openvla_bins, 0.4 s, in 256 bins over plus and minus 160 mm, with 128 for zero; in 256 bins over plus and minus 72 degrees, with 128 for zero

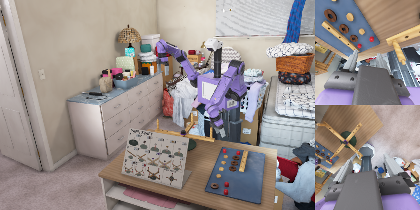R 44 -253 1933, 6 94 34, -52 -27 81, 94. L 431 192 1694, 38 82 44, -35 -31 88, 55. Base. Camera 1770, -6 -94 -34

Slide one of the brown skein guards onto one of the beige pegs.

128 128 128 128 128 128 255 171 187 125 130 143 128 149 128 128 128
